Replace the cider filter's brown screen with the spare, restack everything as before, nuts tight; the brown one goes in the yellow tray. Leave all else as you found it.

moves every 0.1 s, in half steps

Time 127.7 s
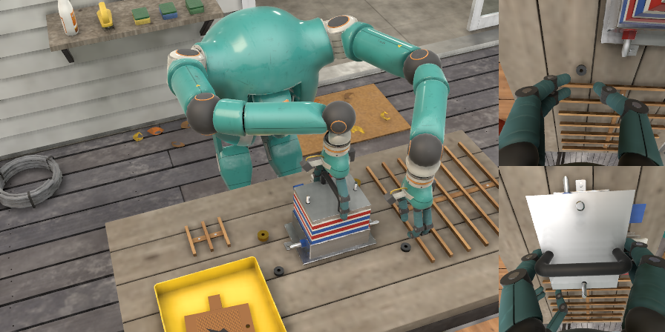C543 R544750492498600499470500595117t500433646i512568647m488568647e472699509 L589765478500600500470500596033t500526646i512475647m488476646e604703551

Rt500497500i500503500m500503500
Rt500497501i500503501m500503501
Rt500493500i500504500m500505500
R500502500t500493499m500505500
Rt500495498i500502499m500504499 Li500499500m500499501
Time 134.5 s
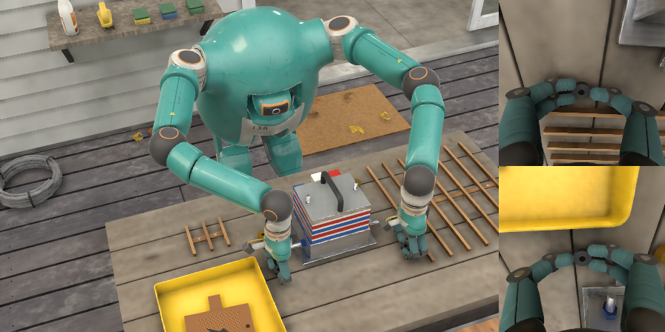C543 R510786464500600500470500595018t500481629i512516630m488516630e448718505 L590787478500600500470500596018t500519629i512484630m488484630e605715550

R502438500t500503499i500498500m500497499 L498430502
R503414505t500503499i500498499m500497499 L493404503i500503499
R505396505 L491386502m500503499
R507386506500502500500i500497499 L489376502
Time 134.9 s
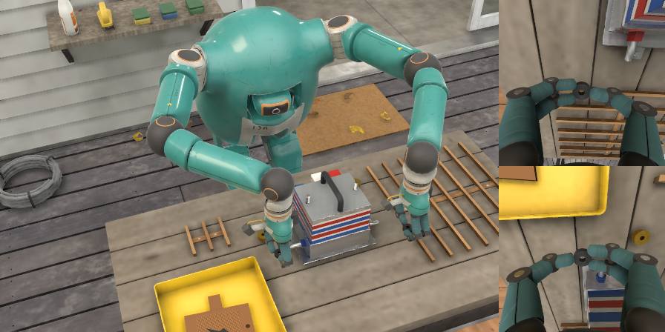C543 R511768464500600500470500595017t500481629i512515630m488516630e448709505 L588767478500600500470500596017t500519629i512485630m488484630e604704551

R509386508 L487378505
R514396513 L477392509
R518412520 L468416518
R527438535 L453450529
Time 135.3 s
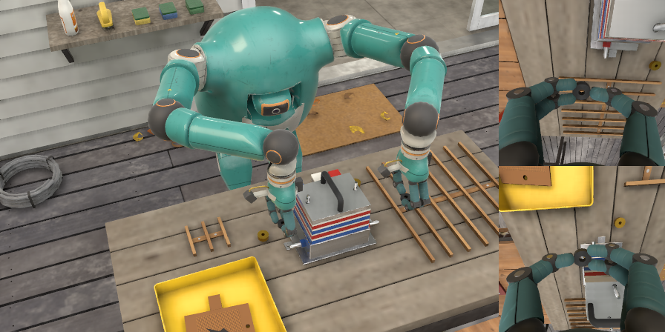C543 R513745467500600500471500596017t500481629i512515630m488516630e451699507 L583744480500600500470500596017t500519629i512485630m488485630e601693552

R537466547 L438478540e509472516
R545488557e515484505 L429496546e509474516
R550500562 L424506547
R547504557 L431508543
